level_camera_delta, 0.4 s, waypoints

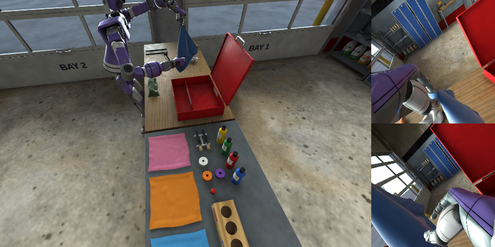R -57 668 1312, 3 25 97, 100 0 -3, 15, tips 15 26 124, 15 68 126, 6 43 74, -10 40 66. L -40 457 1445, 0 100 0, -98 0 -18, 0, tips 16 -42 123, 21 -52 124, 6 -45 63, -10 -43 56. Base. Camera 1734, -1 76 64, 100 2 0

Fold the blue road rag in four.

R497499492501500499501t500500500i500500500m500500500r500500500 L500500500500501500500t501486494i498515493m500500500r500501501 B499500500
